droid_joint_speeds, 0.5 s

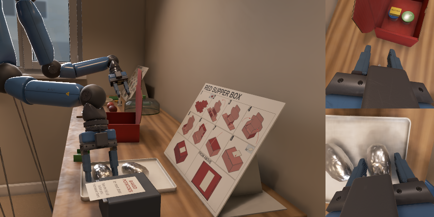R joints 26 8 82 -15 -74 45, 474 -471 25, 13 -35 -93, -94 -35 0, 64. L joints 22 11 93 46 -98 -95, 536 225 157, 28 -65 -70, -96 -20 -20, 40. Torso joints 818. Base. Camera 527 -1199 359, 15 97 -19, 99 -14 4

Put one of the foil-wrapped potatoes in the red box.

[0.00, -0.01, 0.01, 0.00, 0.00, 0.00, 0.38, 0.00, 0.00, 0.00, 0.00, 0.00, 0.00, 0.57, 0.000, 0.000, 0.000, 0.000]
